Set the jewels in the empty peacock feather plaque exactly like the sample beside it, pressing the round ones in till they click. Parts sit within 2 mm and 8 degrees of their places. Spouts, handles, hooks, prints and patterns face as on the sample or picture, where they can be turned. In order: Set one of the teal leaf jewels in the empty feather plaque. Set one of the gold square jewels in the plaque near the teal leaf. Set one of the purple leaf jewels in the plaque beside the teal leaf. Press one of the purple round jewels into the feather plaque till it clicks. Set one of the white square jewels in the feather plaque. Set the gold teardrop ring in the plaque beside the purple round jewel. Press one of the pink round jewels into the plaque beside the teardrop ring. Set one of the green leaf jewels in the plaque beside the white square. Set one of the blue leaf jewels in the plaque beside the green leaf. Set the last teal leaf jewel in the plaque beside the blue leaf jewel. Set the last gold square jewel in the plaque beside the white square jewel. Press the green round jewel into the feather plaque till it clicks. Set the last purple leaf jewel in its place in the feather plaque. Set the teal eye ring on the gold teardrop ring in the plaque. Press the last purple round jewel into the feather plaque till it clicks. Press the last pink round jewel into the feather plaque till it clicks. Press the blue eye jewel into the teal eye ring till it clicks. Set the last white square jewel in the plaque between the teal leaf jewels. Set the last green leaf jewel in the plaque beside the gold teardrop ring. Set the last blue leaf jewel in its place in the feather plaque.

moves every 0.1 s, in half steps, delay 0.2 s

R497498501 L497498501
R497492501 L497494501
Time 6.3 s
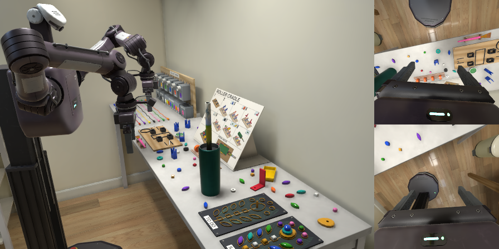C520 R444605498500600500512500401110e398515441 L449597591500600500488500599110e405519650

R497480501e503480504 L497480501e501482498
R497464501e505464504 L497464501e503466499
R497454501e503456504 L497454501e503458499
R497454501e503458504 L497454501e501460498
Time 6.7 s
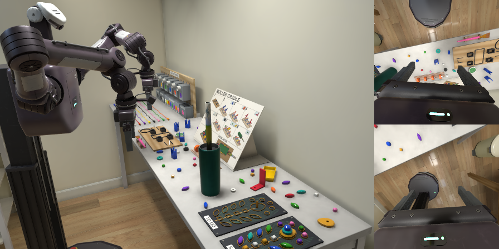C520 R444600498500600500512500401110e398511441 L449593591500600500488500599110e405515650

R497462501e505460503 L497462501e503464499
R497478501e508468502 L497478501e505472498
hold
hold
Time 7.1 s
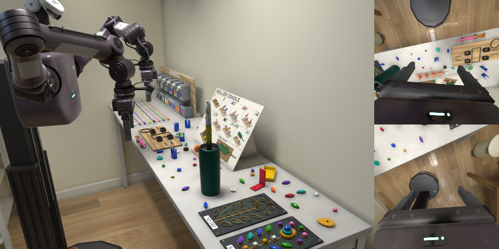C520 R444592498500600500512500401110e398503441 L449585591500600500488500599110e405506650

hold
hold
hold
R497498501500494500460 L500502504500502500460
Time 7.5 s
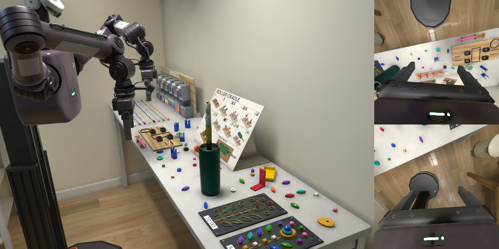C520 R444593498500600500512500401110e398503441 L449585591500600500488500599110e405506650

R497498501500486500460 L503510508500502500460e499496497
R497498501498476499460 L509520513498504499460e495490496
R497498501498468499460 L514526518500506500500e495488496
R497498501500464500460 L518536524500508500460e501494494
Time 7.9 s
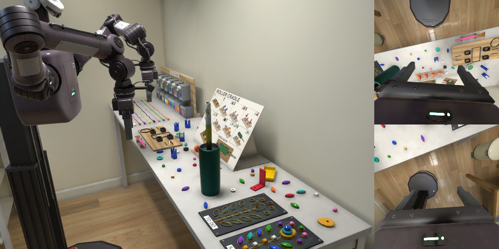C520 R444593498500600500522500402090e398502442 L450588592500600500490500600103e405505650

R499498502500462500473 L521542525501510498460e505506498
R499498502500462500500 L524546529501512498460e512518503
R497498501500464500500 L524546529500512500468e516528508
R497498501500464500500 L524546529498510499500
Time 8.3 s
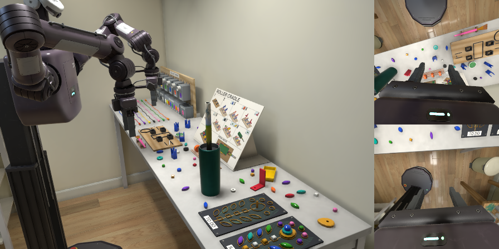C520 R444592498500600500552500414049e398501442 L456598599500600500499500600038e406506650

R496498500500464500500 L524546529498512499500
R496498500500464500500 L524546529500512500500
R497498501500462500500 L523546526501512498500
R497498501500462500500 L523546526501510498500
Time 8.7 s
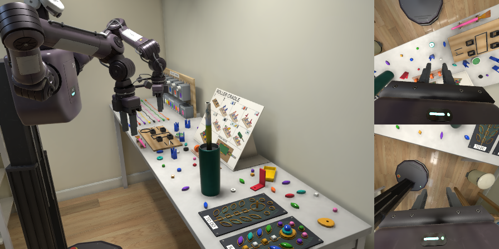C520 R444592498500600500573500432049e397501442 L462609605499600500508500600028e409512651

R497498501500464500500 L524544529500510500500e519538502
R497500501500464500500 L524546529500512500500e519540502
R497500501500462500500 L524546529501512498500e516534499
R497498501500462500500 L525546527501512498500e517534497
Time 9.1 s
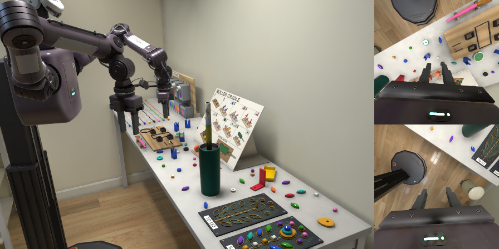C520 R444593498500600500590500456049e397500443 L467619611499600500516500599028e412519652

R497498501500464500500 L525546527500510500500e515540500
R497498501501464498500 L523546526500510500500e516544499
R497498501501464498500 L523544526501512498500
R498498499500464500500 L522540524499510497500
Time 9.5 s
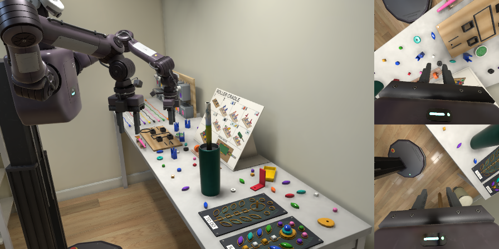C520 R444592498500600500598500483049e396499443 L473630617499600500525500597028e415527652

R496498498500464500500 L518534522498508499500
R497498501500466500500 L513528519500508500500e512532493
R497500501500470500500 L511522514e509530495
R497500501500478500500 L507514510501502498500e508518493
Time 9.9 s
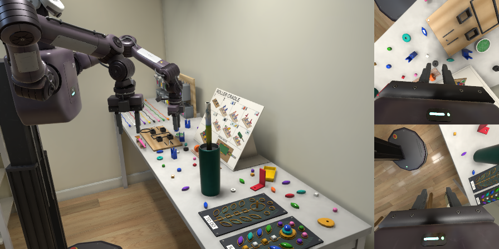C520 R444592498500600500600500509049e396498444 L477637621500600500531500595028e417533651

R497498501500486500500 L502508505500502500500
L499502502500502500500
hold
hold
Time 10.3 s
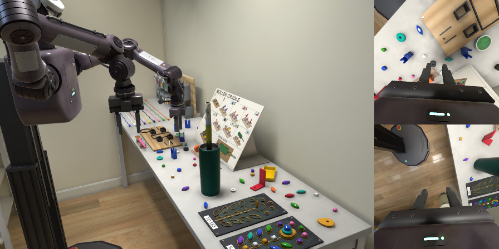C520 R444592498500600500598500518049e396497444 L478639622500600500532500595028e418535651

hold
hold
R496498500 L496496500
hold
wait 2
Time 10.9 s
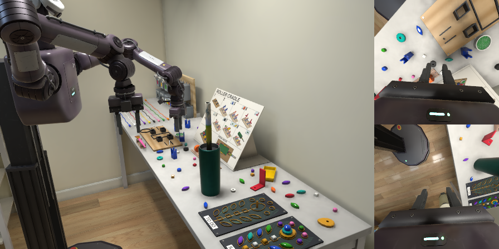C520 R444592498500600500598500518049e396497444 L478639622500600500532500595028e418535651

hold
B502502502
B509509509
B518518518
B527527527
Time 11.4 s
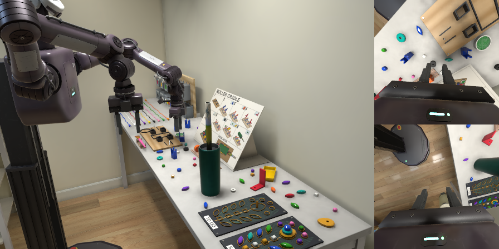C520 R444592499500600501598500518049e398497447 L478638623500600500532500595028e418535653

B534535535
B539542540
B541545543
B542545544
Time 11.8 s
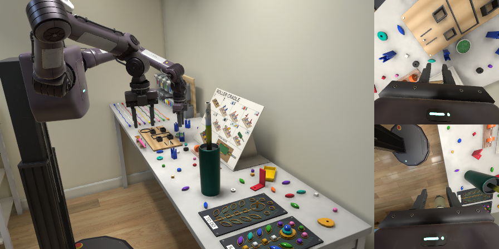C520 R462593527500600500596500529049e421497469 L483639655499600500522500598028e419536676

R491496496 B540543543
B537539539
B531534533
B525526526
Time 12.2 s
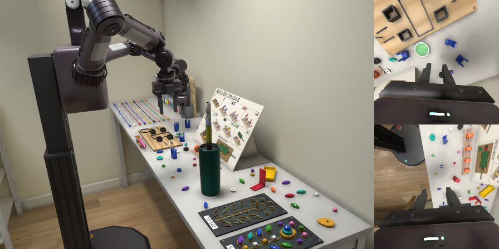C520 R479592564500600500591500541049e445497500 L483639693500600500509500600028e417535706

B517517517
B508507508
hold
hold
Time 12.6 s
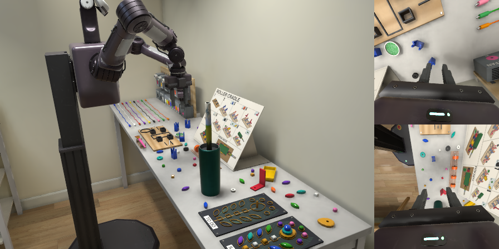C520 R485592582500600500589500546049e454498514 L481639711500600499503501600028e414535720

hold
hold
hold
hold
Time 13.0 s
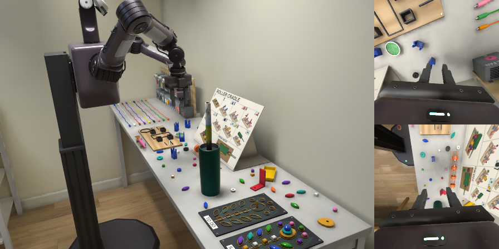C520 R484592579500600500589500546049e454497514 L481638708500600500503500600028e415535719

hold
hold
hold
R493510486500496500500
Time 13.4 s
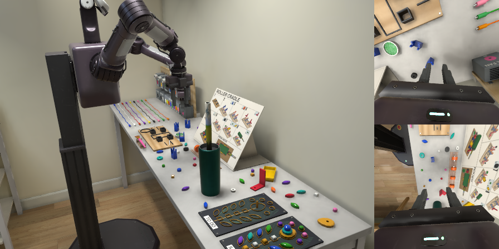C520 R484592580500600500589500546049e454497515 L481639709500600500503500600028e415535719

R490526473500492500500
R485546451500488500500
R481560432500484500500
R476568423501482498500
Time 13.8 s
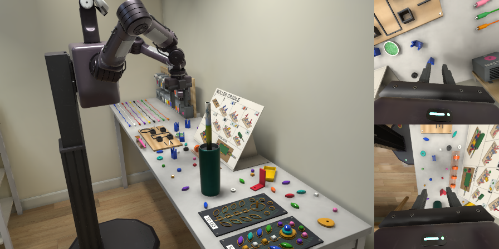C520 R483598574500600500586500551049e453502510 L481639709500600500503500600028e415535719

R475570422501482498500
R476568425498482499500
R476566429498482499500e465524471
R476566429498482499500e462482491
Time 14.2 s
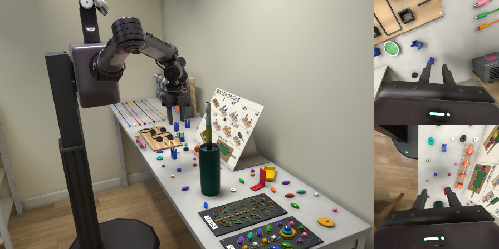C520 R479614558500600501578500562049e448517496 L481638709500600500503500600028e415535719

R474566424498482499500
R473568426498482499500
R475566431500482500500
R480556453500482500500
